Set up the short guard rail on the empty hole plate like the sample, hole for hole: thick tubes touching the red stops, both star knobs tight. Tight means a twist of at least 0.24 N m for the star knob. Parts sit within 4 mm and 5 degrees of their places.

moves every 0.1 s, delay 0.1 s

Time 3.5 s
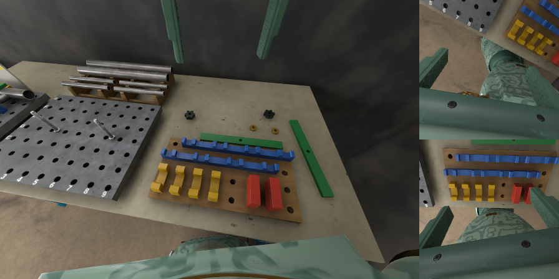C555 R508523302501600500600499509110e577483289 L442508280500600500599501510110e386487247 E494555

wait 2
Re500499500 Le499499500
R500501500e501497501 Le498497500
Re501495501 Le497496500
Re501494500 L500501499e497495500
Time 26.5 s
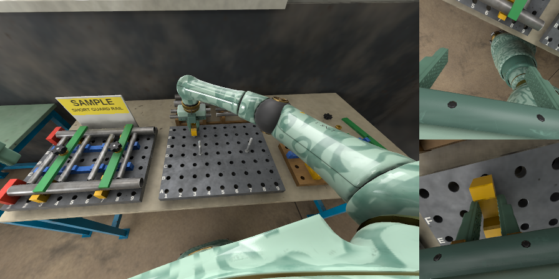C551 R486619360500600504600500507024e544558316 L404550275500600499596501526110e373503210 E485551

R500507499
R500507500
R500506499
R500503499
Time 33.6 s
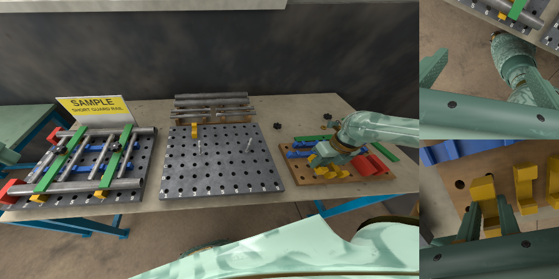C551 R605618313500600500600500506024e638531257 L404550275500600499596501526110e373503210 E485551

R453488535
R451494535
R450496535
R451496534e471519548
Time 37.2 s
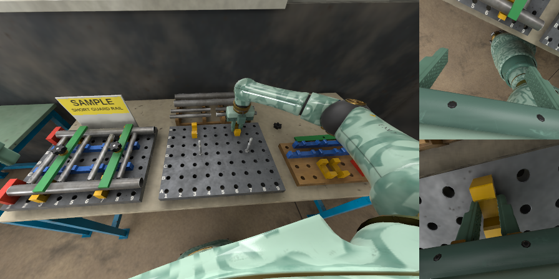C551 R536623363501600503600499507024e588558313 L404550275500600499596501526110e373503210 E485551

hold
hold
hold
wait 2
R501485500
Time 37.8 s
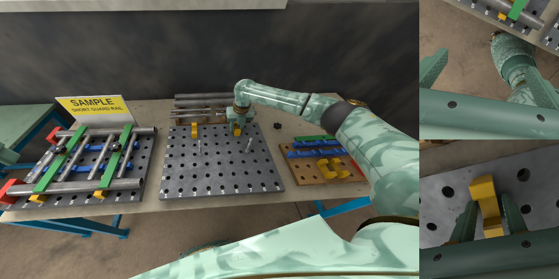C551 R536623363501600503600499507036e588558313 L404550275500600499596501526110e373503210 E485551

R503470499500500500506
R513464492
R527467483499500500500
R542480475
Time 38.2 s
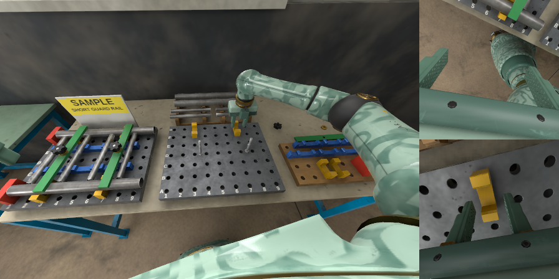C551 R538613362501600504600499507042e593553313 L404550275500600499596500526110e373503210 E485551

R552493470
R555500467
R555502467
R556503467498500500500
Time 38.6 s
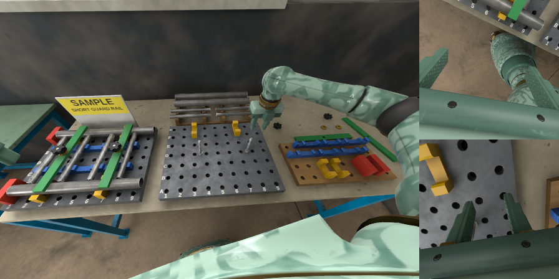C551 R558608350500600503600499507042e613548301 L404550275500600499596500526110e373503210 E485551

R556502467
R556501467
R555502467
R555502467
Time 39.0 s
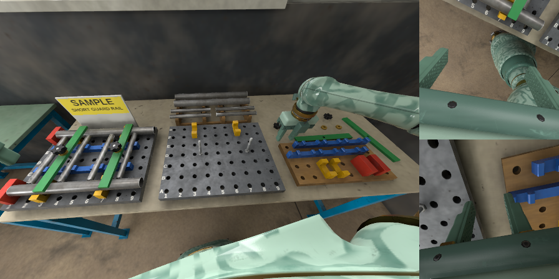C551 R582609335500600502600500507042e629542281 L404550275500600499596500526110e373503210 E485551

R555502467498500500500
R554502468
R551503470
R542508474e505489467
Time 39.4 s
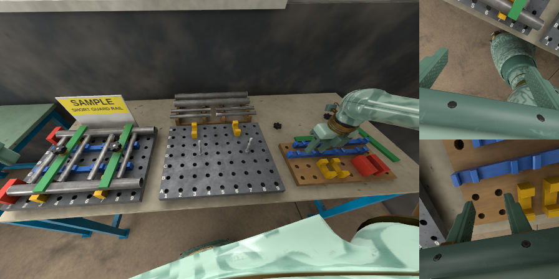C551 R606610321499600501600501507042e638532260 L404550275500600499596500526110e373503210 E485551

R533513480e502495480
R518516490
R507516496
R501509500
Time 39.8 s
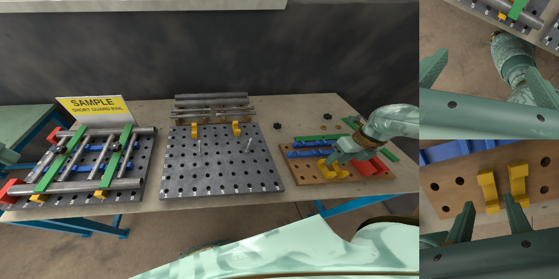C551 R620615313499600500600501507042e639529250 L404550275500600499596501526110e373503210 E485551

R500503500
R500500499
hold
hold
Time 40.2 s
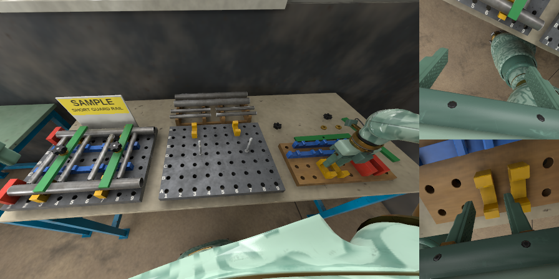C551 R620618312499600500600501507042e639529251 L404550275500600499596501526110e373503210 E485551

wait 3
R499500500
hold
hold
R500499500
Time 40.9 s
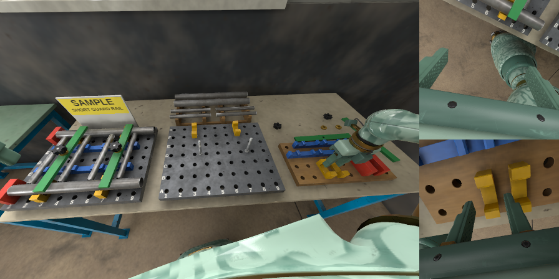C551 R620618313499600500600501507042e639529251 L404550275500600499596501526110e373503210 E485551

hold
R500501500
R500508499500501499500
R499515498
R499518499500501500500
R499518500
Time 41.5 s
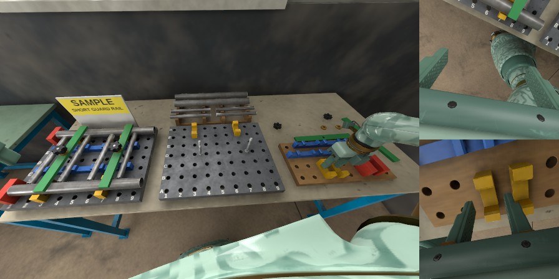C551 R620621312500600500600500506042e639530253 L404550275500600499596501526110e373503210 E485551

R500516500
R500513500
R500507500
hold
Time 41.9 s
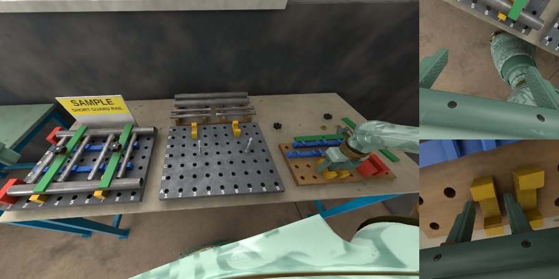C551 R620629312500600500600500506042e638532256 L404550275500600499596501526110e373503210 E485551

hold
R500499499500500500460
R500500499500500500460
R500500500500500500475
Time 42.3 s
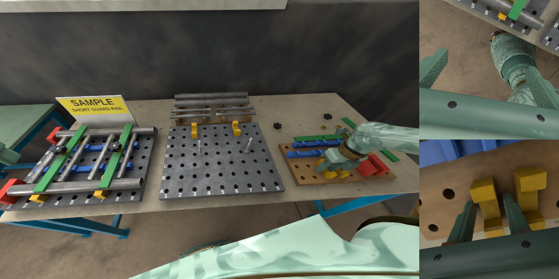C551 R620629312500600500600500506024e638532256 L404550275500600499596501526110e373503210 E485551

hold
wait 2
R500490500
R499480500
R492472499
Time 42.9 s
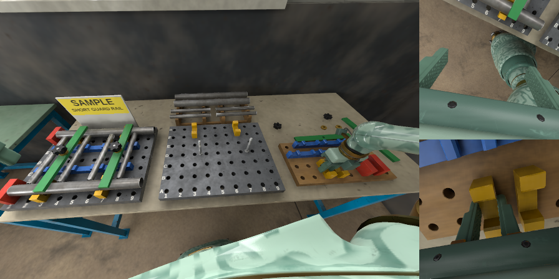C551 R620628312500600500600500506024e638532256 L404550275500600499596501526110e373503210 E485551

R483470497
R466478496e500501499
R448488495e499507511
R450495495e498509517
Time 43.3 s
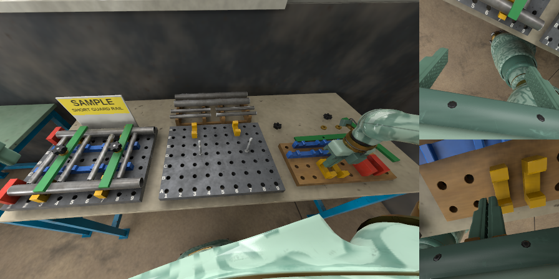C551 R612616311500600500600500505000e639529253 L404550275500600499596501526110e373503210 E485551

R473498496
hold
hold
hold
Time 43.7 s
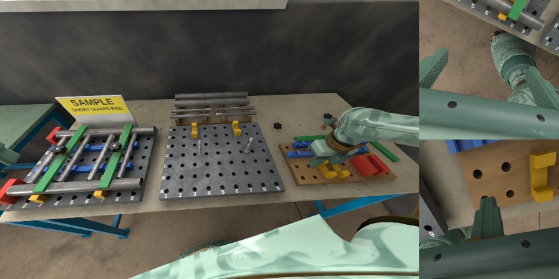C551 R598615310501600500600499505000e638532257 L404550275500600499596501526110e373503210 E485551

R501500500500500500540
R510501501500500500540
R521502502500500500530
R529503503
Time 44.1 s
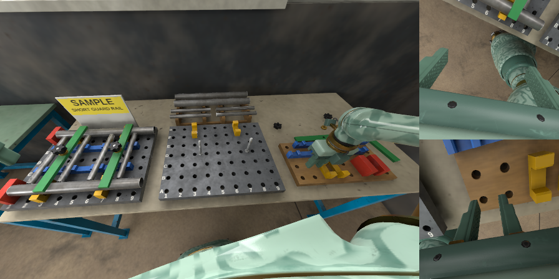C551 R600615310500600500600500506040e639531256 L404550275500600499596501526110e373503210 E485551

R532504503500499500500
R530503503
R527503503
R521502502
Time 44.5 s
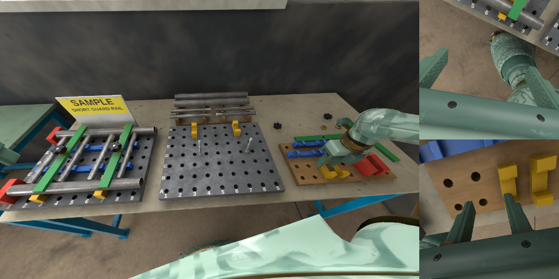C551 R613617311500600500600500506042e639529252 L404550275500600499596501526110e373503210 E485551

R515501501
R508501501
hold
hold
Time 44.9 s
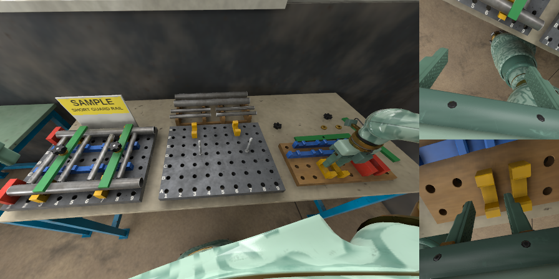C551 R620618312500600500600500506042e639529252 L404550275500600499596501526110e373503210 E485551

hold
R500507499
R500516499
R499519499
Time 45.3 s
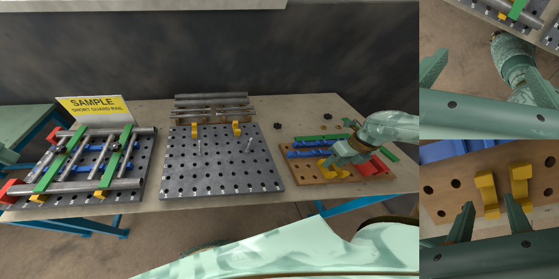C551 R620620312500600500600500506042e639529252 L404550275500600499596501526110e373503210 E485551

R499518500
R500515500
R500512499
R500507499
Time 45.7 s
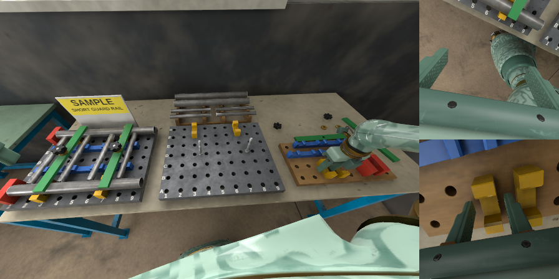C551 R620628312500600500600500506042e638531256 L404550275500600499596501526110e373503210 E485551

R500502500
hold
R500499500500501500460
R500500500500501500460
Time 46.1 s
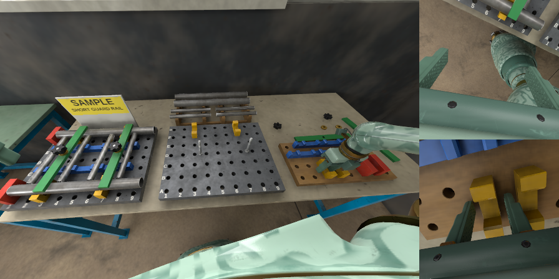C551 R620629312500600500600500506040e638532256 L404550275500600499596501526110e373503210 E485551

R500500500500500500475
hold
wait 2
R500491499
R498480499e502496488
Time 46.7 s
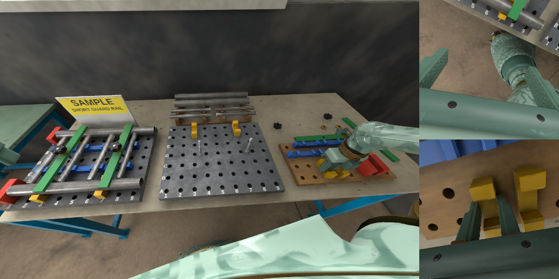C551 R620629312500600500600500506024e638532256 L404550275500600499596501526110e373503210 E485551

R492471499
R482468498
R465476496501500500500
R448486494
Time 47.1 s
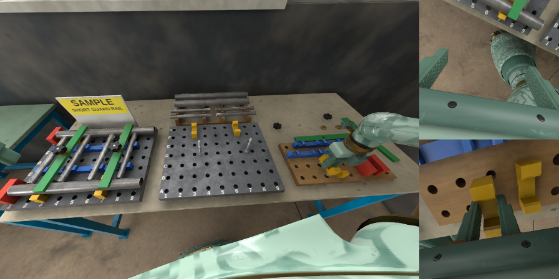C551 R616618312500600500600500506024e639530252 L404550275500600499596501526110e373503210 E485551

R441493493
R440495493
R439496493
R439496493
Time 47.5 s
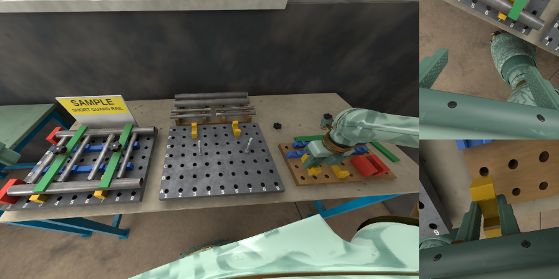C551 R592615309501600501600499506024e638533260 L404550275499600499596501526110e373503210 E485551

R439496493501500501500
R439496493
R439496493e471527550
R440496492e461522553
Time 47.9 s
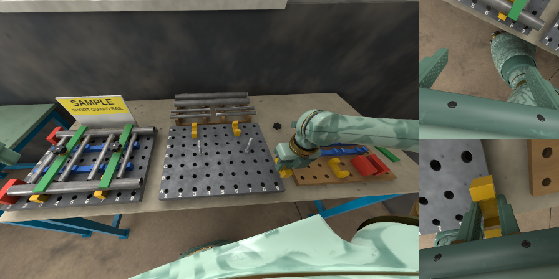C551 R565613306501600502600499506024e631544278 L404550275499600499596501526110e373503210 E485551

R440495492500499501500
R439495492
R439496493
R440496492
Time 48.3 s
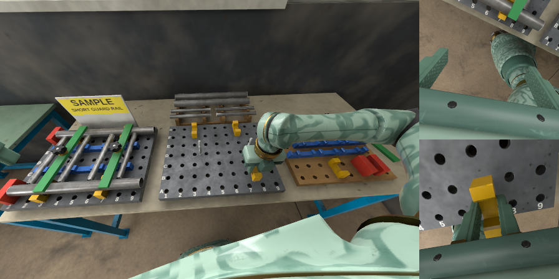C551 R539612303501600502600499507024e611553301 L404550275499600499596501526110e373503210 E485551

R440495492
R440495492501500501500
R442496492e438502517
R445497493e442503510
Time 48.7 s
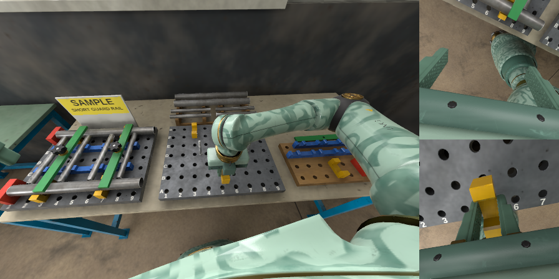C551 R513611300501600503600499507024e582555316 L404550275499600499596501526110e373503210 E485551

R453501494e452505504
R464506495
R479511497
R492513499
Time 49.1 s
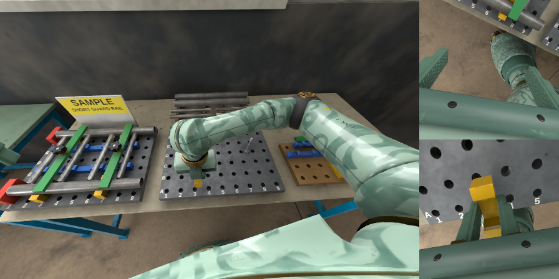C551 R492612298501600504600499507024e561557318 L404550275499600499596501526110e373503210 E485551

R498508500
hold
hold
hold
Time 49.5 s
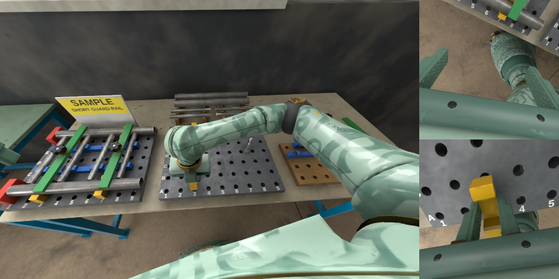C551 R490616298500600504600500507024e559560317 L404550275500600499596501526110e373503210 E485551

R501502500498500500500
R501505501497501499500
R501506501498501499500
R500507500
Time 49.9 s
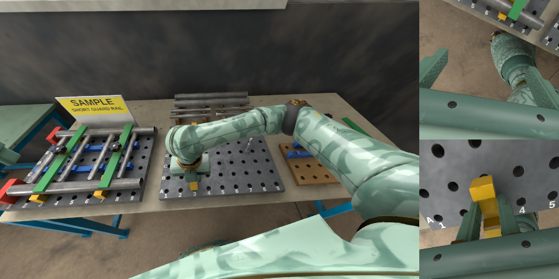C551 R490617298501600501600499506024e559561317 L404550275500600499596501526110e373503210 E485551

R500508499
R500508499
R500507500
R501506500
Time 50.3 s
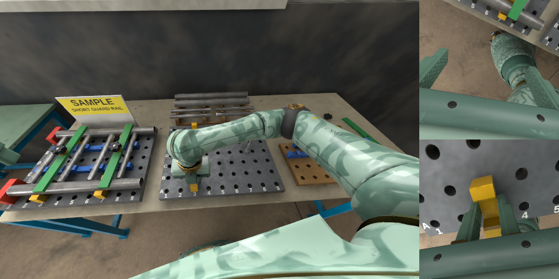C551 R490621298501600501600499506024e559563316 L404550275500600499596501526110e373503210 E485551

R501504499
hold
hold
hold
R500500500499500500512
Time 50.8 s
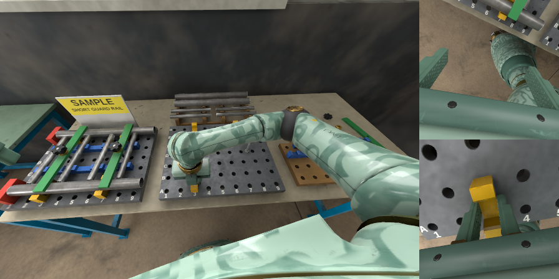C551 R490623298501600501600499506024e559565316 L404550275500600499596501526110e373503210 E485551

hold
R500500499500500500500
hold
hold
